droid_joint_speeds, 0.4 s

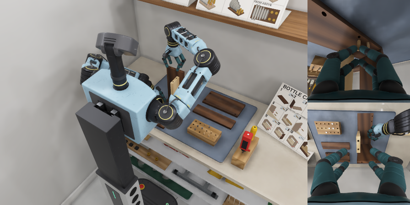R joints 118 12 -102 82 118 -89 -24, 460 6 394, 0 0 -100, -2 100 0, 50, tips 18 -33 131, 19 33 131, -19 34 131, -19 -33 131. L joints 62 50 -99 111 47 -42 -64, 447 99 75, 32 -37 -87, 76 66 0, 3, tips 18 8 131, 19 -11 131, -19 -6 130, -19 6 131. Torso joints 855. Base. Camera -506 -671 1291, 53 47 -71, 60 -80 -8

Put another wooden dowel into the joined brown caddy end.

[0.00, 0.00, 0.00, 0.00, 0.00, 0.00, 0.00, 0.55, 0.000, 0.000, 0.000, 0.000, 0.000, 0.000, 0.000, 0.000, 0.000, 0.000, 0.000, 0.000, -0.02, -0.02, -0.01, -0.05, 0.01, 0.04, -0.02, 1.00, 0.000, 0.004, 0.000, 0.000, -0.003, -0.002, 0.000, -0.002, 0.000, 0.000, 0.002, 0.000, 0.000, 0.000, 0.000, 0.000]
